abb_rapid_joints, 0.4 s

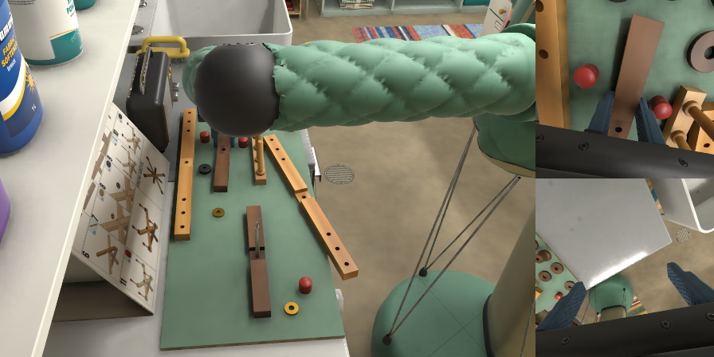R joints 110 59 -105 110 -80 88 -131, 733 -334 270, 0 0 -100, 0 -100 0, 110. L joints 98 32 -118 105 90 -65 -4, 732 79 25, 0 0 -100, -97 -25 0, 29. Torso joints 700. Camera 399 1017 769, 17 -73 -66, -97 -24 1
T_ROB_R: MoveAbsJ [109.8,58.7,-105.5,109.5,-80.4,87.9,-130.7], vmax, fine, tool0;
T_ROB_R: g_MoveTo 110.0;
T_ROB_L: MoveAbsJ [97.8,32.0,-117.8,105.4,89.9,-65.2,-3.5], vmax, fine, tool0;
T_ROB_L: g_MoveTo 29.1;
Set_torso [700.2];

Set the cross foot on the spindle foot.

T_ROB_R: MoveAbsJ [109.8,58.7,-105.5,109.6,-80.4,87.9,-130.7], vmax, fine, tool0;
T_ROB_L: MoveAbsJ [99.3,32.8,-116.5,106.4,91.4,-67.1,-3.9], vmax, fine, tool0;
T_ROB_L: g_MoveTo 0.0;
